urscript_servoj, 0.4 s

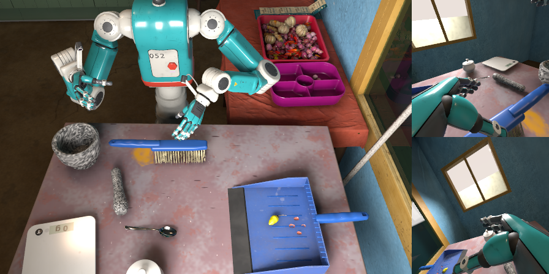R joints 37 22 13 133 59 -74 76, 373 -120 288, 33 94 -11, 94 -32 12, 63, tips 10 -8 81, 14 69 82, 3 70 83, -8 70 80, -19 69 68. L joints 41 48 -34 132 52 -61 70, 350 46 140, 3 -69 -72, -99 6 -10, 63, tips 10 8 81, 14 -69 82, 2 -70 83, -8 -70 80, -18 -67 68. Torso joints 273. Camera 1009 118 860, -65 1 -76, 2 100 -1
servoj([0.6374, 0.3897, 0.2294, 2.3129, 1.0218, -1.2833, 1.3265]) # right
rq_move(0) # right
set_thumb([0.010, -0.008, 0.081]) # right
set_index([0.014, 0.069, 0.082]) # right
set_middle([0.003, 0.070, 0.083]) # right
set_ring([-0.008, 0.070, 0.080]) # right
set_little([-0.019, 0.069, 0.068]) # right
servoj([0.7190, 0.8402, -0.5847, 2.2996, 0.9002, -1.0565, 1.2298]) # left
rq_move(0) # left
set_thumb([0.010, 0.008, 0.081]) # left
set_index([0.014, -0.069, 0.082]) # left
set_middle([0.002, -0.070, 0.083]) # left
set_ring([-0.008, -0.070, 0.080]) # left
set_little([-0.018, -0.067, 0.068]) # left
set_torso([0.273])

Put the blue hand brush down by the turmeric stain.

servoj([0.7548, 0.8536, -0.5632, 2.3065, 0.9490, -1.0837, 1.2337]) # left
set_thumb([0.010, 0.009, 0.081]) # left
set_index([0.013, -0.069, 0.082]) # left
set_ring([-0.009, -0.070, 0.080]) # left
set_little([-0.019, -0.068, 0.068]) # left
